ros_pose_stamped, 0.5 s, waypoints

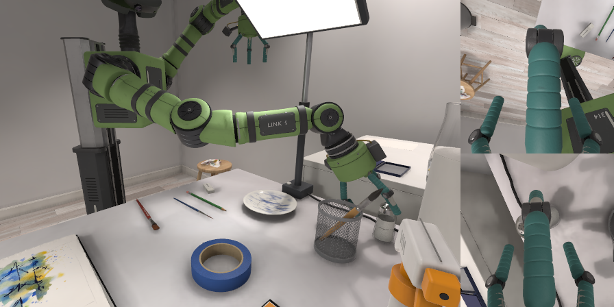R 732 -382 78, 56 -14 -82, -61 -74 -29, 80. L 455 36 404, 0 0 -100, 0 -100 0, 102. Camera 430 -883 336, -4 96 -27, 100 5 0
right_pose: {position: {x: 0.7323, y: -0.3824, z: 0.0780}, orientation: {x: -0.883, y: 0.359, z: -0.300, w: 0.041}}
right_gripper: {position: 0.0803}
left_pose: {position: {x: 0.4554, y: 0.0359, z: 0.4038}, orientation: {x: 1.000, y: 0.001, z: 0.000, w: 0.000}}
left_gripper: {position: 0.1020}

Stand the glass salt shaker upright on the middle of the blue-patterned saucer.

right_pose: {position: {x: 0.7464, y: -0.3857, z: 0.0632}, orientation: {x: -0.883, y: 0.358, z: -0.302, w: 0.042}}
right_gripper: {position: 0.0423}
left_pose: {position: {x: 0.4550, y: 0.0361, z: 0.4040}, orientation: {x: 1.000, y: 0.001, z: 0.000, w: 0.000}}
